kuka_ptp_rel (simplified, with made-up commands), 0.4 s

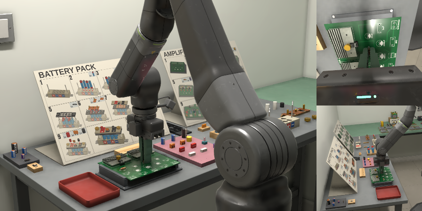R joints 15 42 96 0 42 87, 483 -179 30, 0 0 -100, -98 20 0, 5. Torso joints 434. Base. Camera -312 769 529, 60 -76 -27, -79 -62 -1

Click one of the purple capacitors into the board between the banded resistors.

GRIP(19.7)
